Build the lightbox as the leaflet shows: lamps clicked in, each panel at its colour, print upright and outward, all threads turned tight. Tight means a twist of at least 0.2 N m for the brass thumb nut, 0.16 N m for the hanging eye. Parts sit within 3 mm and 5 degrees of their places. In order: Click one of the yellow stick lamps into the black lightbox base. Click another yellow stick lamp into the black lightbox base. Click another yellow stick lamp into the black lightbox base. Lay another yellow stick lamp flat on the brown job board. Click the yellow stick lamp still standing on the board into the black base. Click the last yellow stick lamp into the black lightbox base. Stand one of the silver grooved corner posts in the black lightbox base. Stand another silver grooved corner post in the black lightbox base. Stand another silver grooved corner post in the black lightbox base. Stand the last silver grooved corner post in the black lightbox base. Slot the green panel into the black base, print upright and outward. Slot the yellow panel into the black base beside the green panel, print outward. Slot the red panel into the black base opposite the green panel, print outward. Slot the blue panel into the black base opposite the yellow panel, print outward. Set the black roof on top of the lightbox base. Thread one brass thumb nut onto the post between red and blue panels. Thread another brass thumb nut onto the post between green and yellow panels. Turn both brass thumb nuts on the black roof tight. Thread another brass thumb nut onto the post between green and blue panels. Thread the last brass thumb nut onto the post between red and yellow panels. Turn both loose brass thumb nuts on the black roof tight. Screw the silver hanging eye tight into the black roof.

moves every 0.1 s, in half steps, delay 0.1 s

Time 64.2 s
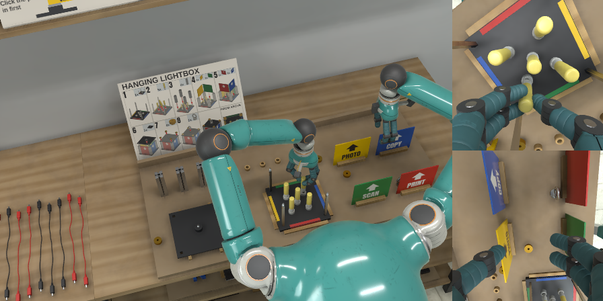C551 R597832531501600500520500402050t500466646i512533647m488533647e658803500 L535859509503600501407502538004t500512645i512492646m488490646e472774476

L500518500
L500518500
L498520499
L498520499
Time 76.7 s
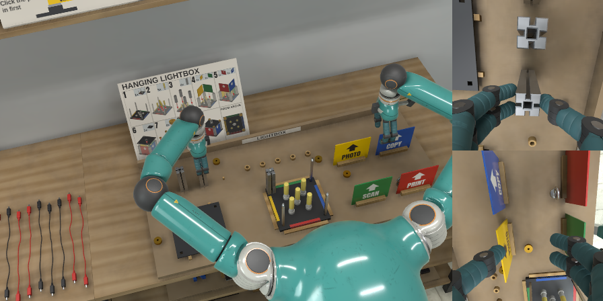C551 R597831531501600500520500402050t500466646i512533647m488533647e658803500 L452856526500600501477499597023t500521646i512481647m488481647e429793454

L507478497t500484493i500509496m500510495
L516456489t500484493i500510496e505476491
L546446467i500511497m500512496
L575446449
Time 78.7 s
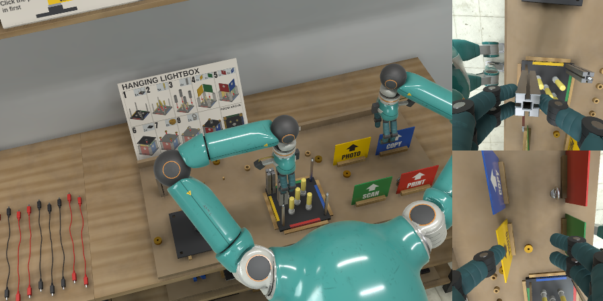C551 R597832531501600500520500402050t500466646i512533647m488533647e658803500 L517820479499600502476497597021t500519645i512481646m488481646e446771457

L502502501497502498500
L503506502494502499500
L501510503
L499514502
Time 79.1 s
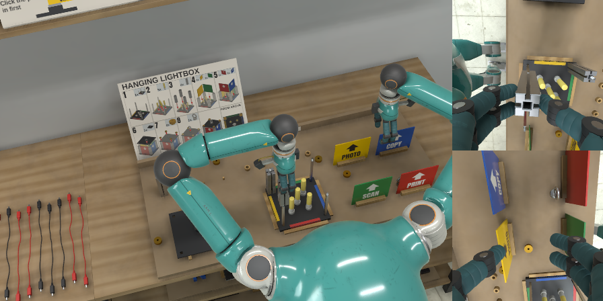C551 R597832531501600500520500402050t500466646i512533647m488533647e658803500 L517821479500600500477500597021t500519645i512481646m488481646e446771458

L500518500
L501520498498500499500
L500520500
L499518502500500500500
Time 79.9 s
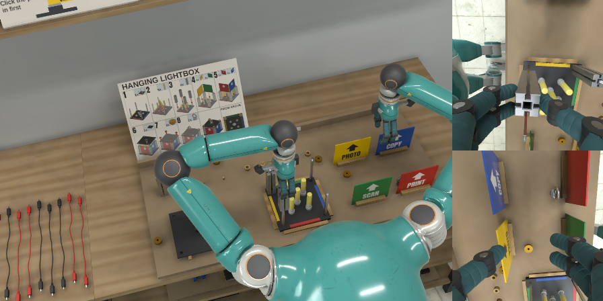C551 R597832531501600500520500402050t500466646i512533647m488533647e658803500 L517827479500600499477501597021t500519645i512481646m488481646e445774460

L500520500
L500542500
L500556500
L500562500
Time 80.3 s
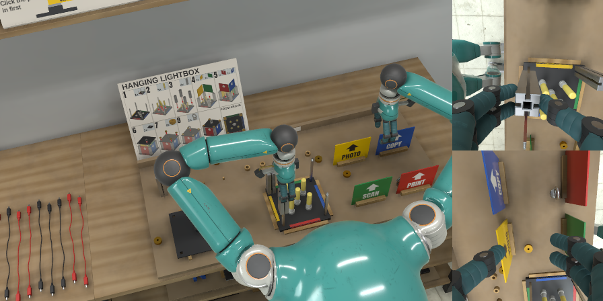C551 R597832531501600500520500402050t500466646i512533647m488533647e658803500 L517835479500600499477501597021t500519645i512481646m488481646e445776462

L500566500e498520515
L500564500e501518514
L500554500
L500544500
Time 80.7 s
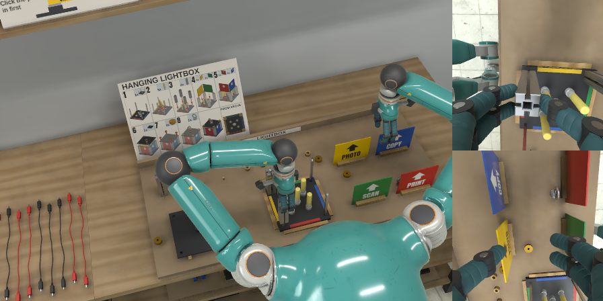C551 R597832531501600500520500402050t500466646i512533647m488533647e658803500 L517849479500600499477501597021t500519645i512481646m488481646e445781465

L501532498
L501522498
hold
L500502500
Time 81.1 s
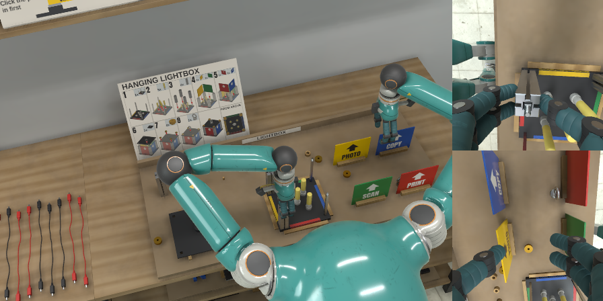C551 R597831531501600500520500402050t500466646i512533647m488533647e658803500 L517853479500600499477501597021t500519645i512481646m488481646e445783467

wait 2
L500504500500498500500t500493497i500506498m500506498
Lt500499500i500501500m500501500
Lt500502500i500498500m500499500
L500498500t500503500i500497500m500497500
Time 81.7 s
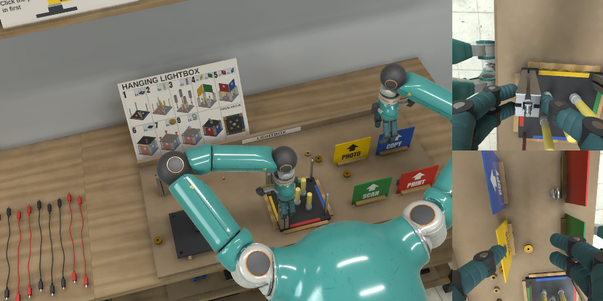C551 R597832531501600500520500402050t500466646i512533647m488533647e658803500 L518854479500600499477501597023t500520645i512480646m488480647e445783467

L497476501t500504500i500496500m500496500
L492452505t500508500i500492500m500492500
L466444517t500511500i500489500m500489500
L435450531
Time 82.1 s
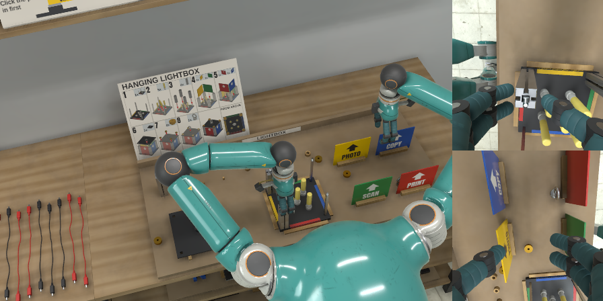C551 R597832531501600500520500402050t500466646i512533647m488533647e658803500 L514846481500600499477501597038t500528645i512473646m488473647e442781463

L409472543
L396496549e446524447
L392508552
L394508553502500501500
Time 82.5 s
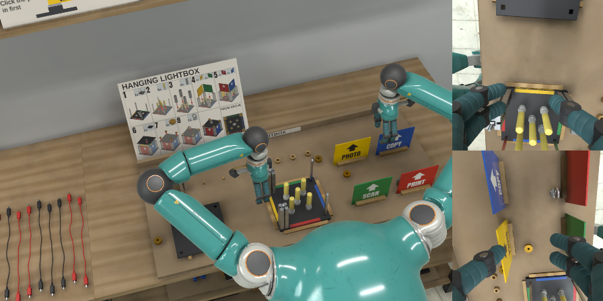C551 R597831531501600500520500402050t500466646i512533647m488533647e658803500 L496842490500600499476501597048t500533645i512468646m488468647e433785454

L394508553
L392508552
L391508554
L391508554
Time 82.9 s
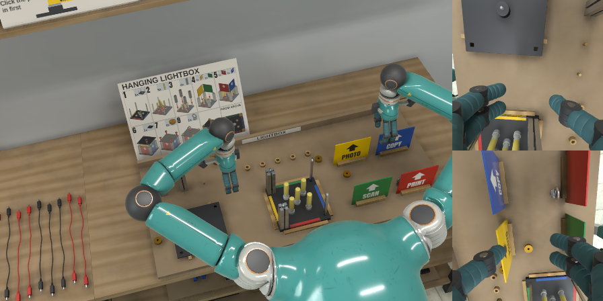C551 R597832531501600500520500402050t500466646i512533647m488533647e658803500 L470844503500600499476501597049t500533645i512468646m488468647e424792444

L393508555e491510488
L394508553503500502500e496506495
L397506551
L403506549
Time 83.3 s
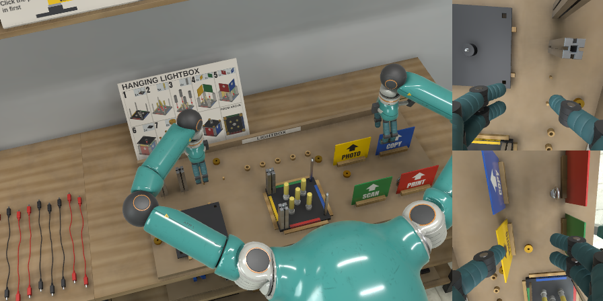C551 R597831531501600500520500402050t500466646i512533647m488533647e658803500 L447846514500600500476500597049t500533645i512468646m488468647e423794443

L423504540
L448504529
L474502517
L492500505
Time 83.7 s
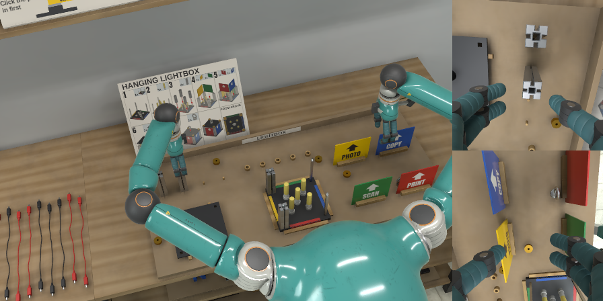C551 R597832531501600500520500402050t500466646i512533647m488533647e658803500 L434847521500600500476500597049t500533645i512468646m488468647e423796447

hold
hold
hold
hold
L502512504t500496500i500505500m500505500
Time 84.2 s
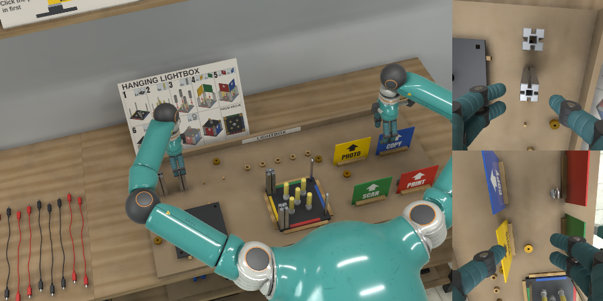C551 R597832531501600500520500402050t500466646i512533647m488533647e658803500 L434847521499600501476499597049t500533645i512468646m488468647e423796447

L504526505501502498500
L502534504t500495500m500505500
L501532503t500495500i500505500m500505500
L502528501t500496500i500504500m500505500
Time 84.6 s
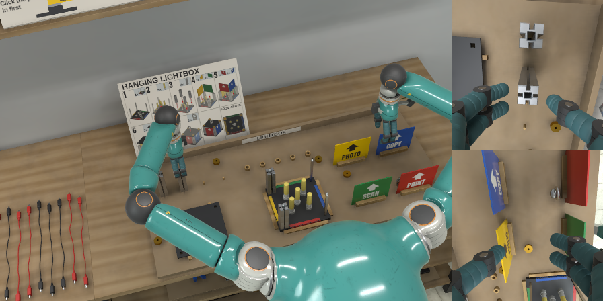C551 R597832531501600500520500402050t500466646i512533647m488533647e658803500 L435852522500600501477499597040t500529645i512472646m488472647e423798447

L502522501t500496500i500504500m500505500
L500514500t500496500i500504500m500505500
Lt500496500i500504500m500505500
Lt500496500i500504500m500505500
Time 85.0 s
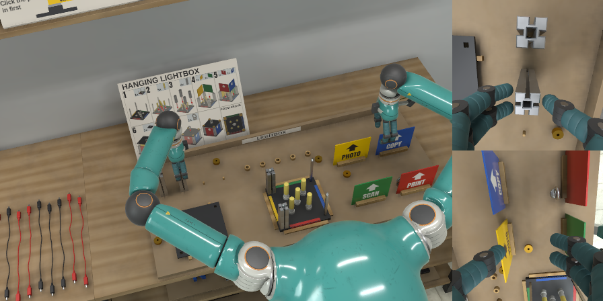C551 R597832531501600500520500402050t500466646i512533647m488533647e658803500 L435856522500600501477499597030t500524645i512477646m488478647e423799447

Lt500496500i500504500m500505500
Lt500496500i500504500m500505500
Lt500501500i500504500m500500499
Lt500499500i500499500m500502499
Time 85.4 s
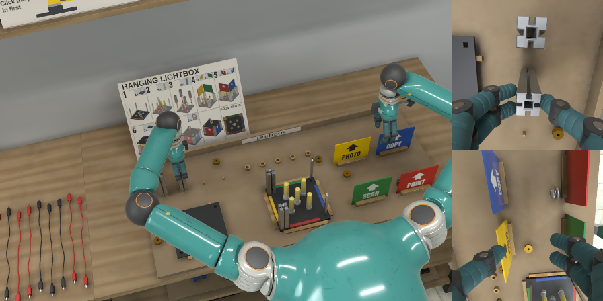C551 R597832531501600500520500402050t500466646i512533647m488533647e658803500 L435856522500600501477499597023t500521646i512481647m488481647e423799447

L500496500t500494498i500503499m500506498
L507476500t500487496i500507498m500510498
L519456500t500484494i500511496m500513496
L556448501i500511496e514472511
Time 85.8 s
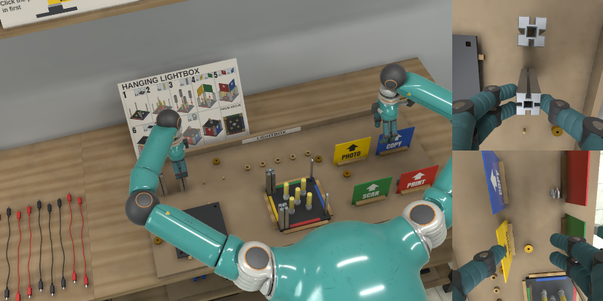C551 R597832531501600500520500402050t500466646i512533647m488533647e658803500 L437851522500600501477499597021t500520645i512481646m488482647e423798447

L593452500t500485494i500511496m500513495
L611452501
L614454501
L614454501
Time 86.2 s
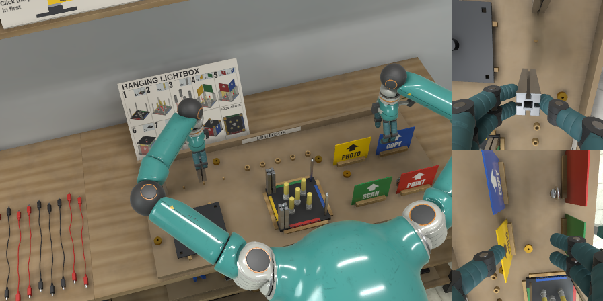C551 R597832531501600500520500402050t500466646i512533647m488533647e658803500 L459841522500600501477499597021t500520645i512482646m488482647e428792453

L616454502
L616454502e549466543
L616454502
L616454502
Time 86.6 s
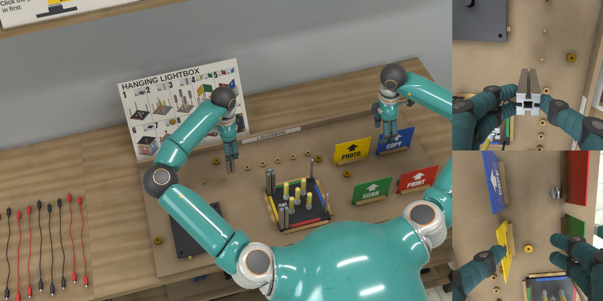C551 R597831531501600500520500402050t500466646i512533647m488533647e658803500 L481833522500600501477499597021t500520645i512482646m488482647e435787460

L614456501
L617462500502500501500
L618468501
L620474502e583472536
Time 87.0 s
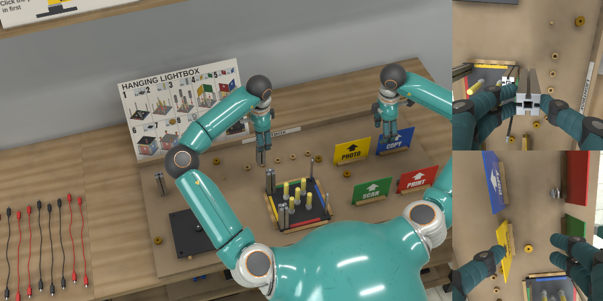C551 R597832531501600500520500402050t500466646i512533647m488533647e658803500 L509823521499600502477498597021t500520645i512482646m488482647e454780472

L620480502e588476532
L618486501e590482528
L614488501501500498500
L589492500
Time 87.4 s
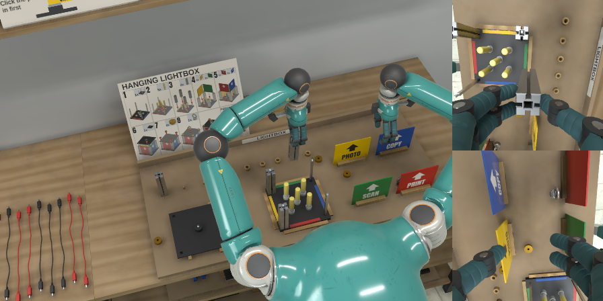C551 R597832531501600500520500402050t500466646i512533647m488533647e658803500 L535820521500600502477498597021t500520645i512482646m488482647e474775478

L563500500
L531502500
L509500501
hold
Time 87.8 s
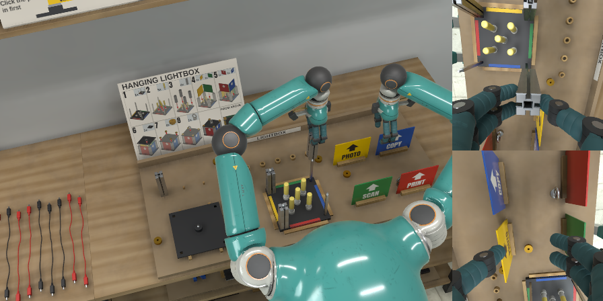C551 R597832531501600500520500402050t500466646i512533647m488533647e658803500 L543820521500600502477498597021t500520645i512482646m488482647e481775480

hold
L498502499499502497500
L498504499498502496500
L498508499498502496500
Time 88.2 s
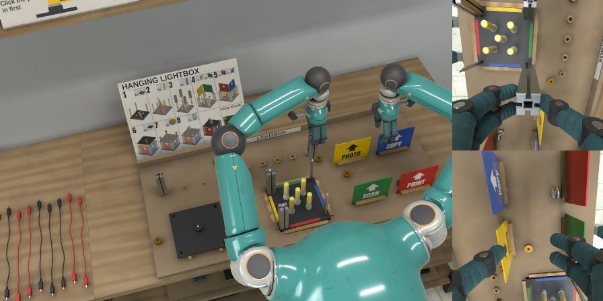C551 R597832531501600500520500402050t500466646i512533647m488533647e658803500 L543820521502600501478499598021t500520645i512482646m488482647e480776480

L500514500
L500518500498502499500
L500520500
L500520500
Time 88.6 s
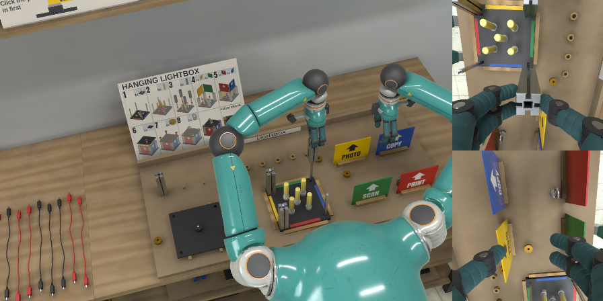C551 R597832531501600500520500402050t500466646i512533647m488533647e658803500 L543824521503600500479501598021t500520645i512482646m488482647e479778481

L500520500
L500512500
hold
hold
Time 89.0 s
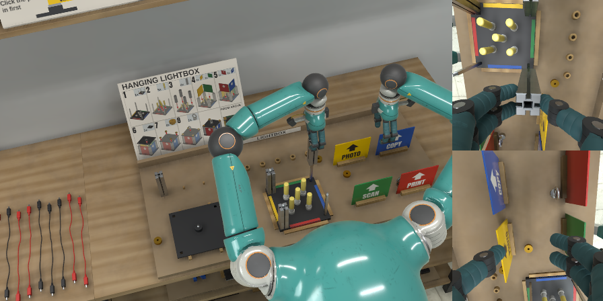C551 R597832531501600500520500402050t500466646i512533647m488533647e658803500 L543827521503600500479501598021t500520645i512482646m488482647e479779482

L500520500
L500542500
L498558499500498500500
L500562500
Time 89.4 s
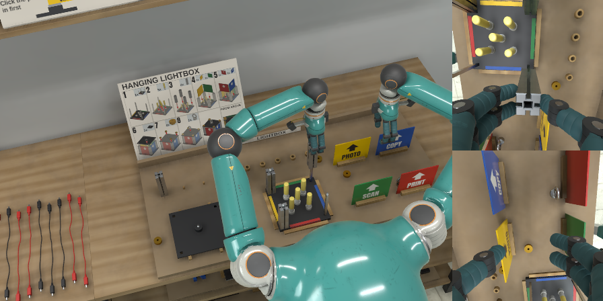C551 R597832531501600500520500402050t500466646i512533647m488533647e658803500 L543835521503600500479501598021t500520645i512482646m488482647e477782483

L500566500
L501564498
L500556500
L500544500
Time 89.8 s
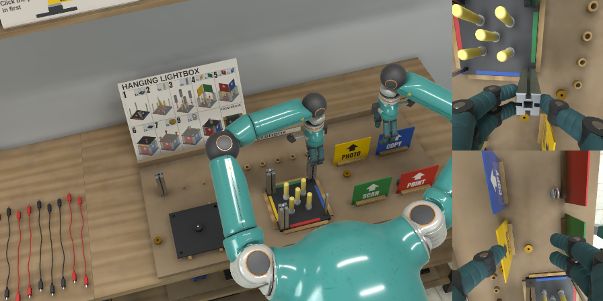C551 R597832531501600500520500402050t500466646i512533647m488533647e658803500 L543848521503600500478501598021t500520645i512482646m488482647e476788485

L500530500
L499520497
L500510500
hold
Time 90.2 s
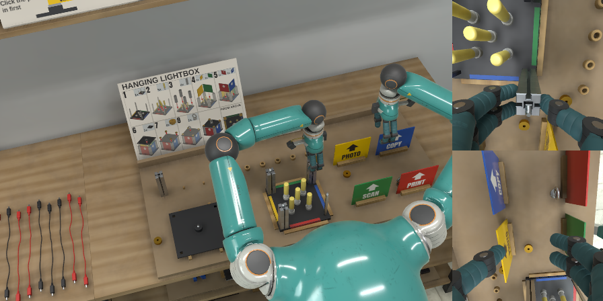C551 R597831531501600500520500402050t500466646i512533647m488533647e658803500 L543853521503600500478500598021t500520645i512482646m488482647e475790486

L500502500
hold
Lt500489496i500508497m500509497
Lt500496499i500503499m500503499
Lt500501500i500499500m500499500
Lt500502500i500498500m500498500
L500498500t500503500i500497500m500497500
L498474499t500504500i500496500m500496500e501484494
L488450500t500512500i500488500m500487500e497470486
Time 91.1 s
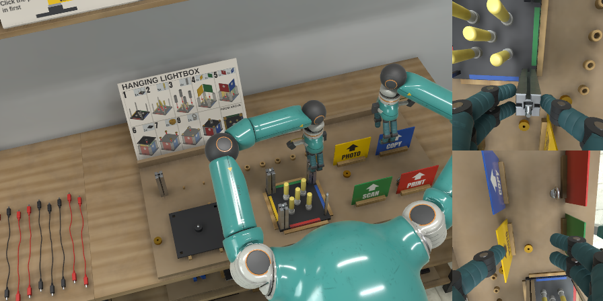C551 R597832531501600500520500402050t500466646i512533647m488533647e658803500 L543851521503600500478501598028t500523645i512478646m488479647e475789486

L450452498t500510500
L405468495m500491500
L380480494
L375484495499498502500t500501500
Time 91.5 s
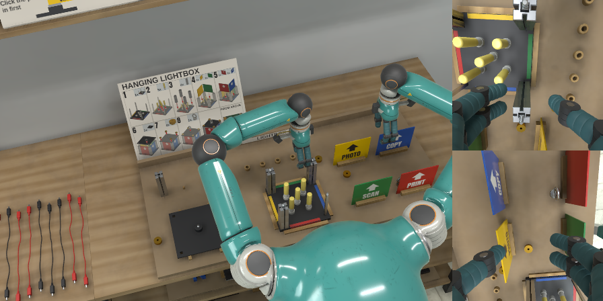C551 R597831531501600500520500402050t500466646i512533647m488533647e658803500 L526843520503600501478500598048t500533645i512468646m488468647e461786479

L378488494
L378494494
L375500495e424508443
L378504494e431508440
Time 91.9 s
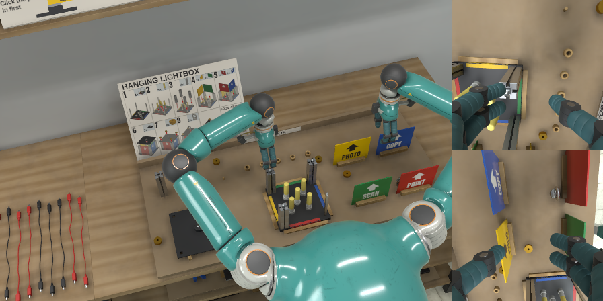C551 R597831531501600500520500402050t500466646i512533647m488533647e658803500 L499842519502600501477500597049t500533645i512468646m488468647e443787468

L376506493e439512442
L375510495501498503500
L377508496
L378508494
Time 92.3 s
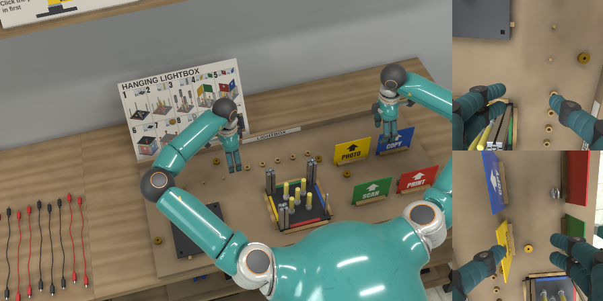C551 R597832531501600500520500402050t500466646i512533647m488533647e658803500 L472843519502600501477499597049t500533645i512468646m488468647e431791455

L376508493499500502500
L375508495
L377508496e477510461
L378508494501498503500e483504466
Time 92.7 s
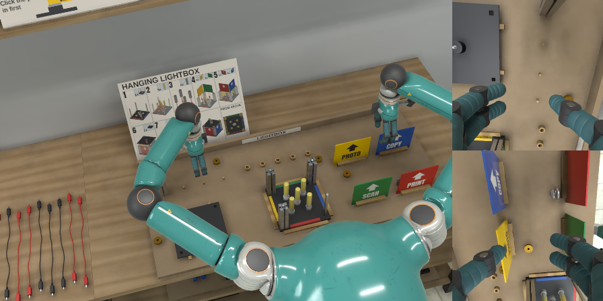C551 R597831531501600500520500402050t500466646i512533647m488533647e658803500 L445845518501600500477500597049t500533645i512468646m488468647e424794446

L379506495
L388506496
L410506495
L437504497
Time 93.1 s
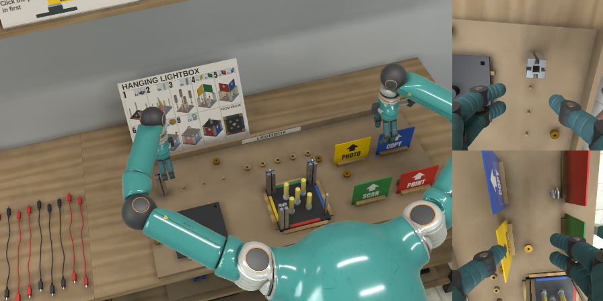C551 R597832531501600500520500402050t500466646i512533647m488533647e658803500 L421846517501600501476499597049t500533645i512468646m488468647e421796442

L468502499
L491500499
hold
hold
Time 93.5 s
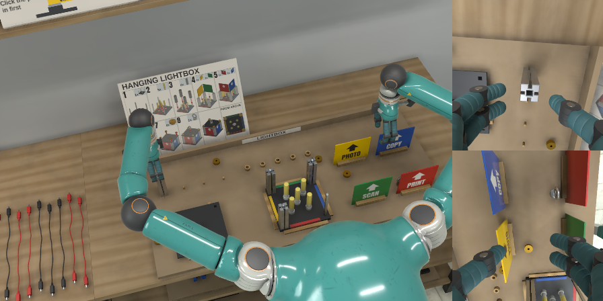C551 R597832531501600500520500402050t500466646i512533647m488533647e658803500 L417847516500600501476499597049t500533645i512468646m488468647e421797442

L504512505t500496500i500504500m500505499
L505526508501502503500t500495500
L503532507i500504500m500505500
L501530503500502500500t500495500i500504500m500504500
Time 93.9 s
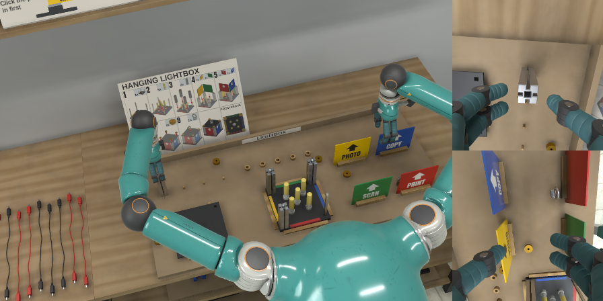C551 R597832531501600500520500402050t500466646i512533647m488533647e658803500 L418851518499600501477499597041t500529645i512471646m488472646e421798442

L500528500t500495500i500504500m500504500
L501526498t500495500i500504500m500505500
L500516500t500495500i500504500
Lt500495500i500504500m500504500
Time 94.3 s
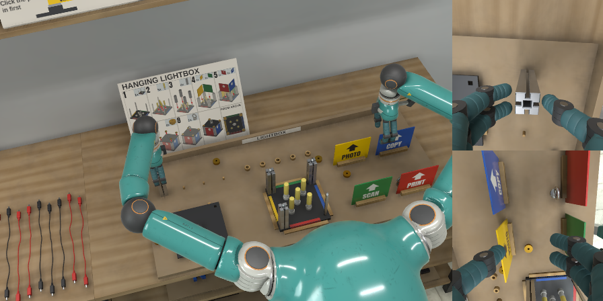C551 R597832531501600500520500402050t500466646i512533647m488533647e658803500 L418856518499600501477499597031t500524645i512475646m488476646e420800442

Lt500495500i500504500m500504500
Lt500495500i500504500m500504500
Lt500495500i500504500m500504500
Lt500501500i500504500m500499500
Lt500497499i500501500m500502500
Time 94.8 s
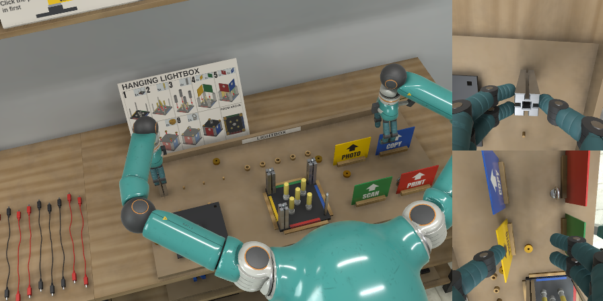C551 R597832531501600500520500402050t500466646i512533647m488533647e658803500 L418856518499600501477499597023t500519646i512479646m488479647e420800442

L500498500t500491497i500505499m500507498
L508478498500498500500t500485494i500509497m500511496
L521458496t500484493i500511496m500512496
L558454488i500512496m500513496
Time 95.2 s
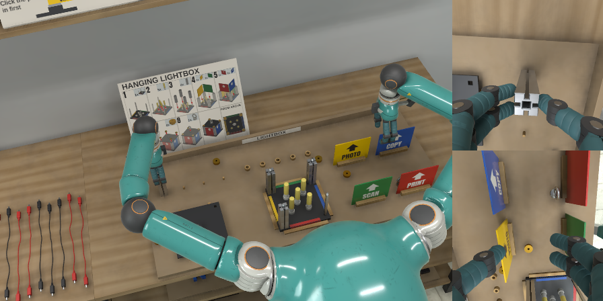C551 R597832531501600500520500402050t500466646i512533647m488533647e658803500 L419853517499600501476499597021t500518645i512480646m488480647e421798442

L594462479t500485494e502478485
L613468475e505474491
L619470473
L618472475
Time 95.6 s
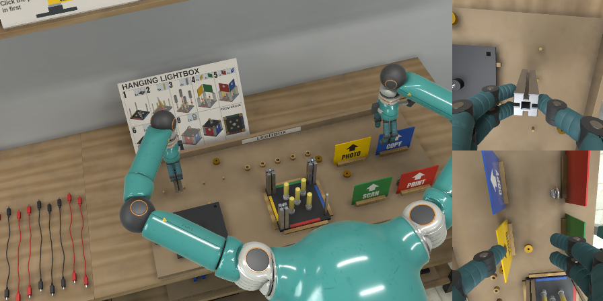C551 R597831531501600500520500402050t500466646i512533647m488533647e658803500 L439845513499600502476498597020t500517645i512480646m488480647e421794440

L618472475
L616470474
L618470475
L618468475e530470536
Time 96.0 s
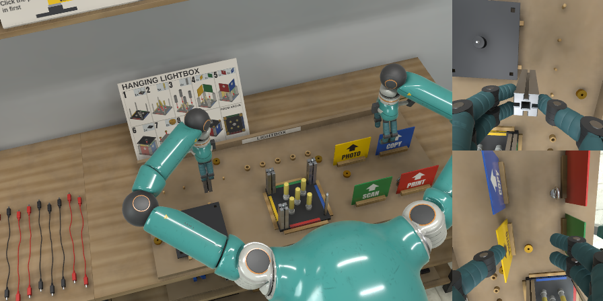C551 R597832531501600500520500402050t500466646i512533647m488533647e658803500 L464839507499600502476498597020t500517645i512480646m488480647e425790445

L618470475e536466540
L618470475e543466545
L618472475500500500500e548466548
L618470475e557462548
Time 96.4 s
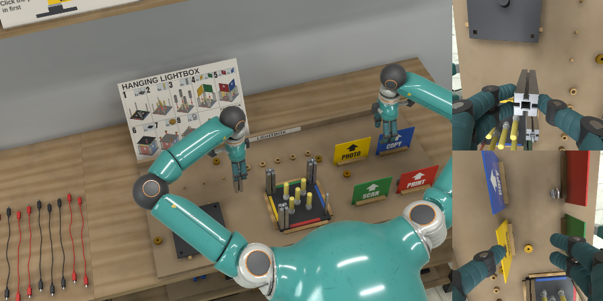C551 R597832531501600500520499402050t500466646i512533647m488533647e658803500 L490833501499600501476498597020t500517645i512480646m488480647e434782454

L618470475e565462548
L618470475e571462545
L618468475501500498500e579460543
L618470475e584462539
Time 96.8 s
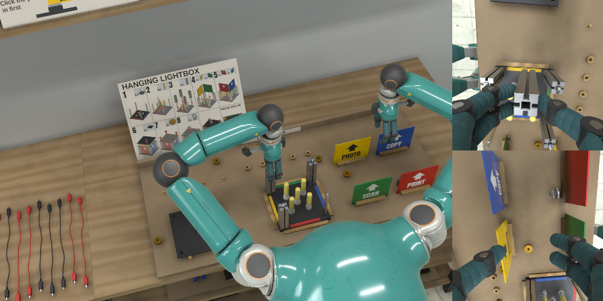C551 R597832531501600500520499402050t500466646i512533647m488533647e658803500 L515827495499600502476498597020t500517645i512480646m488480647e450774464

L615472476e590464533
L612472476e594466526
L608476479e591480527
L588488481e573500530
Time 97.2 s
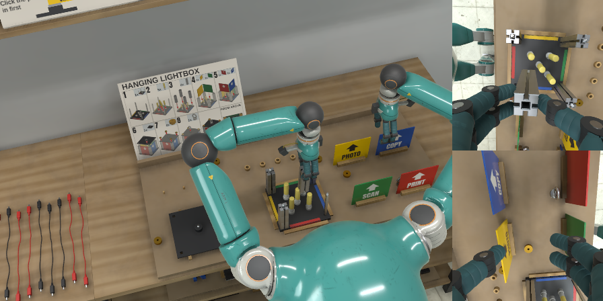C551 R597832531501600500520499402050t500466646i512533647m488533647e658803500 L540821490499600502476498597020t500517645i512480646m488480647e471767471

L559498487t500486495i500512496e549506523
L529502494
hold
hold
